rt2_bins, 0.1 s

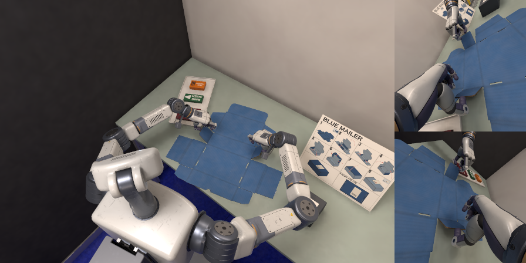R 628 -143 62, 6 12 -99, 35 93 13, 30, tips 15 15 107, 16 78 107, 6 44 74, -10 40 66, -21 39 60. L 629 134 62, 5 -12 -99, -34 93 -13, 30, tips 15 -16 107, 16 -78 108, 6 -43 74, -10 -40 66, -22 -39 60. Base. Camera -146 -382 1352, 47 35 -81, 45 -89 -12

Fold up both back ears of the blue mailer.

0 128 139 129 128 128 127 180 129 129 128 128 128 128 128 128 128 128 128 128 128 128 128 128 117 129 128 128 129 183 128 128 128 128 128 128 128 128 128 128 128 128 128 128 128 128 128 128
